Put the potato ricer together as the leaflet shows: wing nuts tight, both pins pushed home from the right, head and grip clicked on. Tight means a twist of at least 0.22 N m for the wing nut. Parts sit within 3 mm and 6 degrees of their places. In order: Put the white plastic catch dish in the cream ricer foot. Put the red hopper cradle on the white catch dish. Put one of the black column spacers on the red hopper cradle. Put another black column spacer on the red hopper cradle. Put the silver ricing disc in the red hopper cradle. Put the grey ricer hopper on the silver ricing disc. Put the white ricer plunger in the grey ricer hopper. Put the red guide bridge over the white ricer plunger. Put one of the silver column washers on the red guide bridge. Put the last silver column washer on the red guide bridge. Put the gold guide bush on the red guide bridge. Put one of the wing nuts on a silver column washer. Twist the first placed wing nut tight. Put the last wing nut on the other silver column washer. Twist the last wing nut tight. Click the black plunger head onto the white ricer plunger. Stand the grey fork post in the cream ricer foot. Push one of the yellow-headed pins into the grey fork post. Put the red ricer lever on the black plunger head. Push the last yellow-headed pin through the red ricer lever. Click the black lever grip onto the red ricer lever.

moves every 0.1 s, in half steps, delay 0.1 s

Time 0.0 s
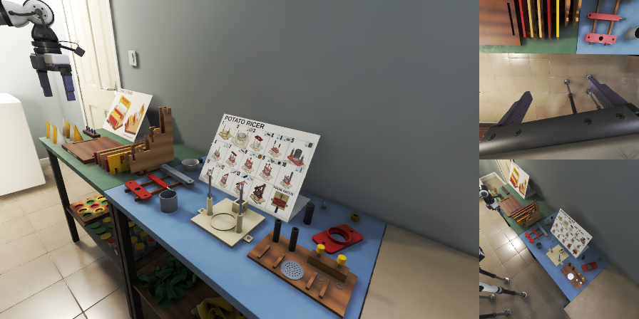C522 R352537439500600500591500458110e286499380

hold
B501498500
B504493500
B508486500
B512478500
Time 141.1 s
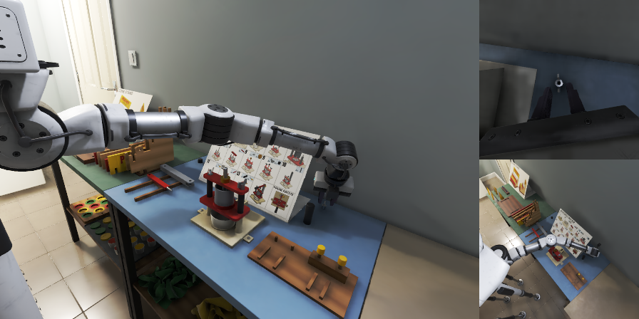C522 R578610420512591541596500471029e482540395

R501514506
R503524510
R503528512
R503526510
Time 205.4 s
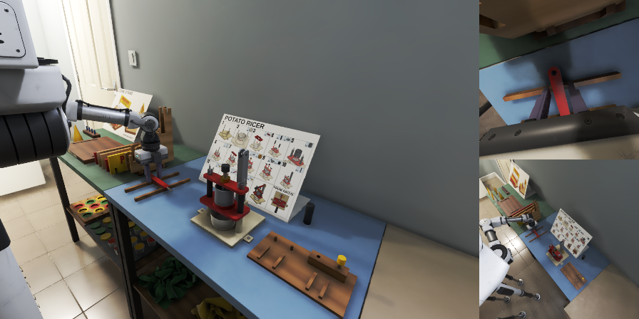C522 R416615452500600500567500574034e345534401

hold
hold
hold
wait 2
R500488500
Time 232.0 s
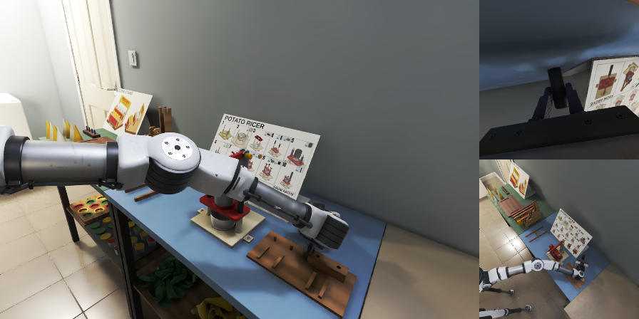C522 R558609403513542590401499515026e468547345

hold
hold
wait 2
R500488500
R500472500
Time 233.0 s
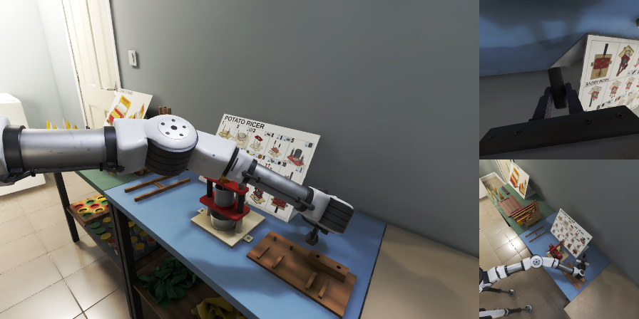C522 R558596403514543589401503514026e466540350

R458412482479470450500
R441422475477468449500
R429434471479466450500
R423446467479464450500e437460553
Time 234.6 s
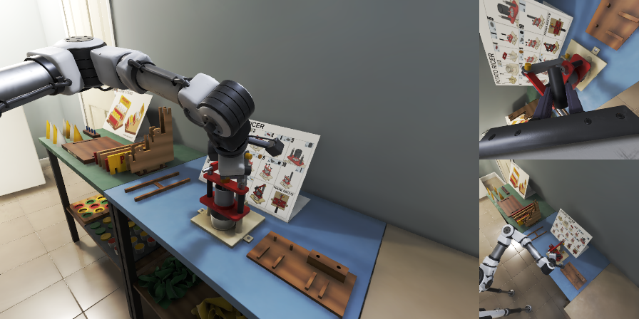C522 R491563373506576565519563425026e412506382

R405506461481448464500e429488510
R406512462483448466500e428490507
R419516472483450468500e435508508
R441520487484456474500e446524510
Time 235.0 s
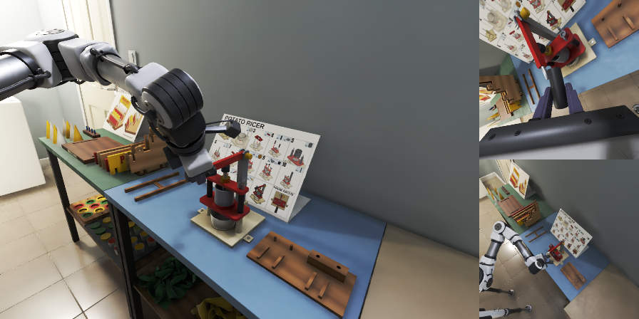C522 R472565366504582557559544433026e397505384

R472516502488466482500e468516507
R497510508493478490500e487498501
R505504506496490495500e497492498
hold
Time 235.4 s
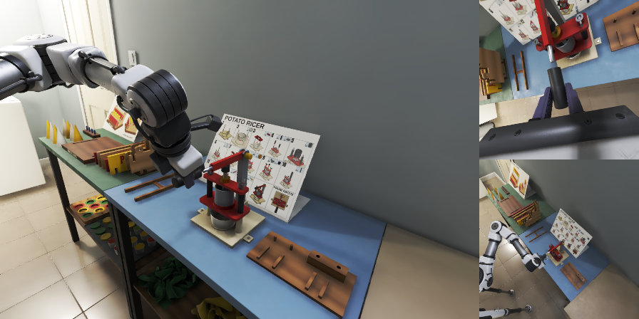C522 R469567367502585553574535442026e393507385

hold
hold
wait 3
R505500506
R509502511500502500500
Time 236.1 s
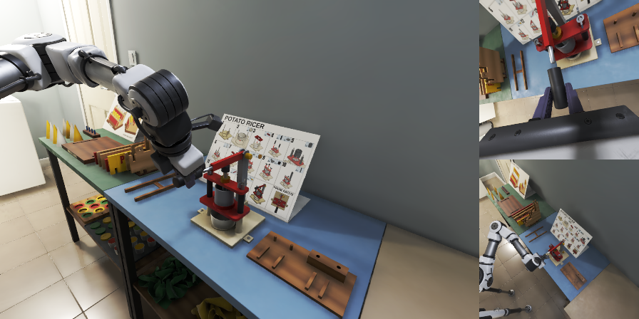C522 R469567367502585552574534442026e393506385

R509502511
R507500510
R509498511
R511500513
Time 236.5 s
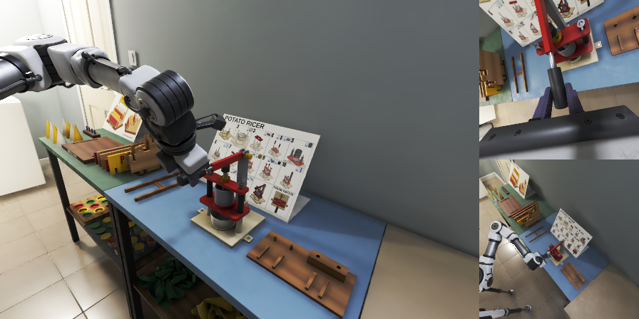C522 R471567370502585552573534441026e393507385

R513500517
R516500519
R518498520
R516500519
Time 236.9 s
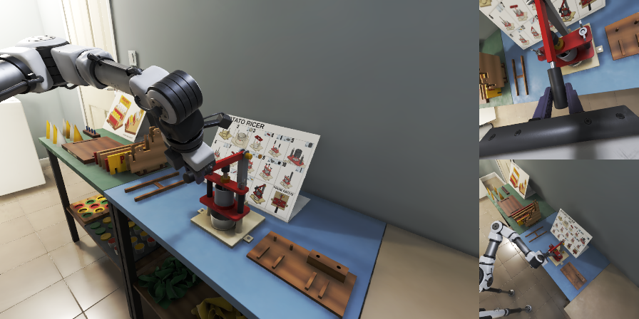C522 R474567373502585552573534441026e394508385

R514500518
R514500518
R514498518
R513498519e504494498
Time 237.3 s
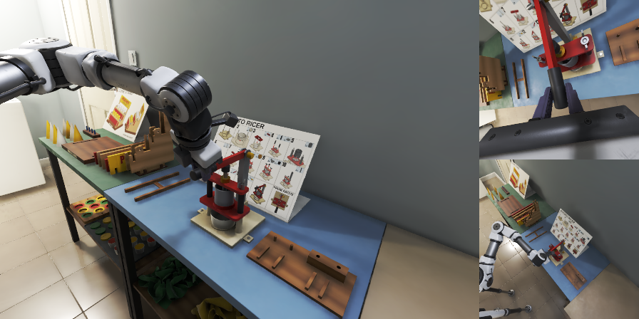C522 R477567377502585552573534441026e395509385

R515500523
R520500527
R520502527
hold
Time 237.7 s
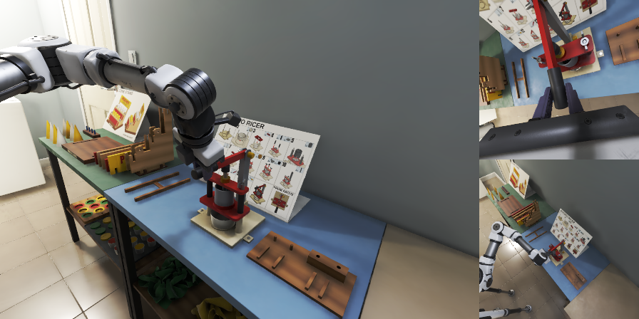C522 R477567377500586550573534441026e396508385

R510502520
R506500512
R499500502
R492500494
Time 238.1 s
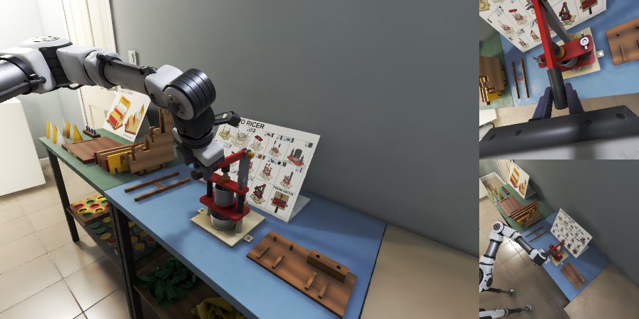C522 R477567377501586551573534441026e395508385

R490500493
R490500490
hold
hold
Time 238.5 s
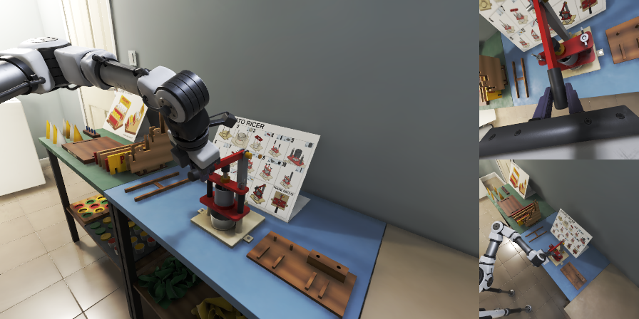C522 R475567375502585552573534441026e394508385

hold
hold
hold
hold
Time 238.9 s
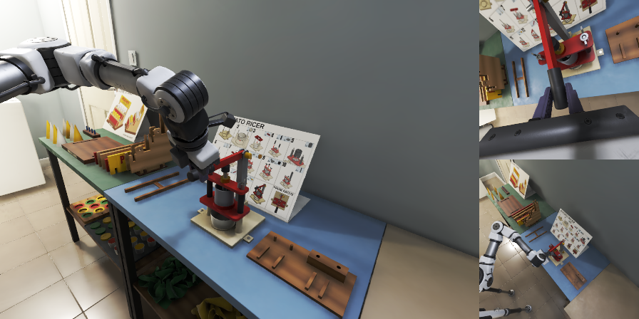C522 R475567375502585552573534441026e394508385

hold
hold
R500498500501502498500
hold
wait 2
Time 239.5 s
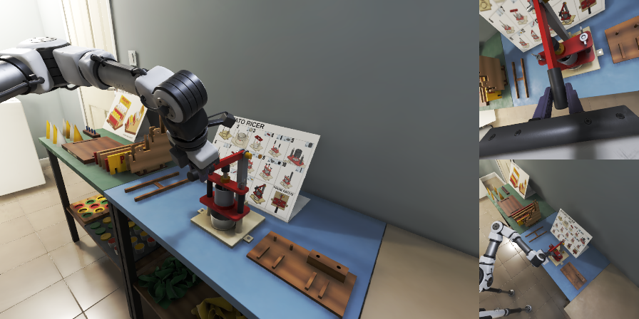C522 R475567375503585552573534440026e394508385

hold
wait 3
R500500500500500500510
hold
hold
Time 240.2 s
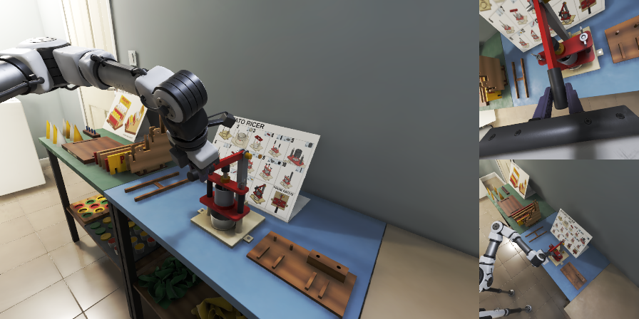C522 R475567375503585552573534440028e394508385

hold
hold
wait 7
R500490493
R501476486
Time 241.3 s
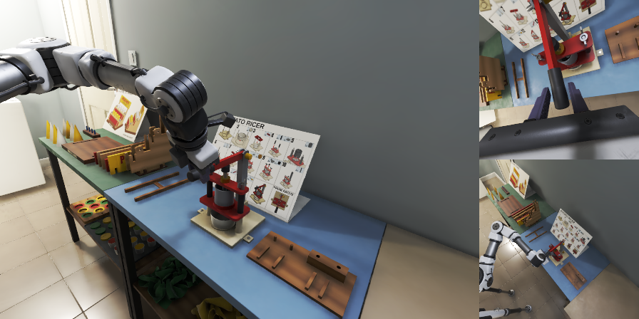C522 R475567375503585552573534440036e394508385

R500456473e510470490
R498440464500500500535
R497430463
R497430470
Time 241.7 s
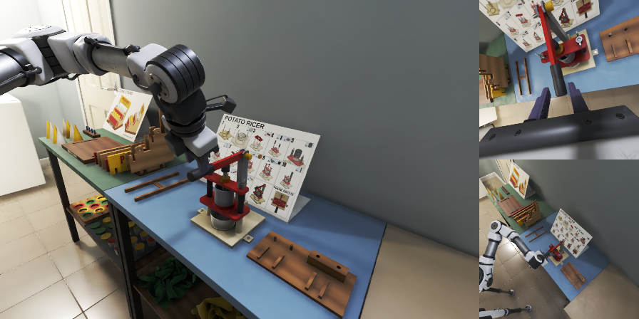C522 R475555368503585552573534440044e396502383

R498444482
R500464490
R501482496
hold
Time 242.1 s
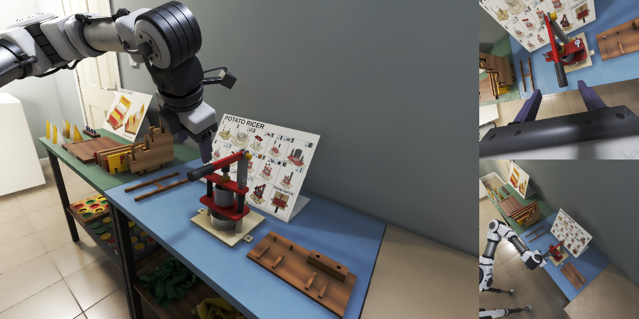C522 R475546365503585552573534440071e396498382

hold
hold
hold
hold
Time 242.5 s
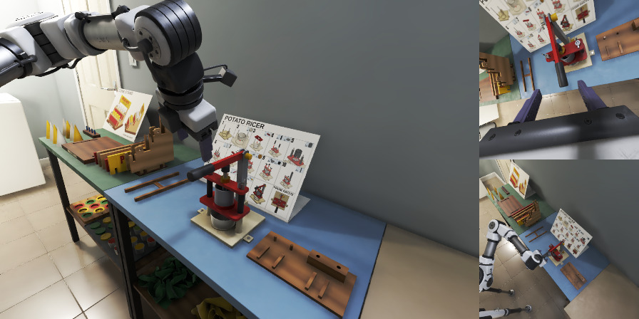C522 R475546365503585552573534440071e396498382

hold
hold
hold
hold
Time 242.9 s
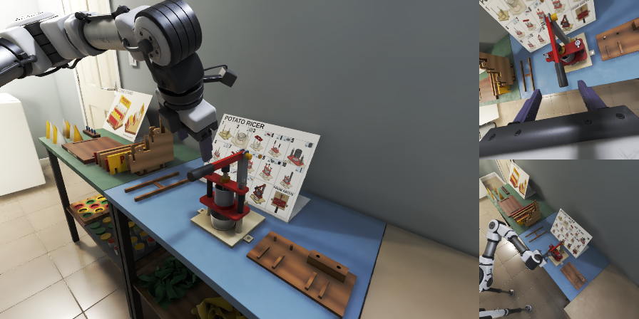C522 R475546365503585552573534440071e396498382

done
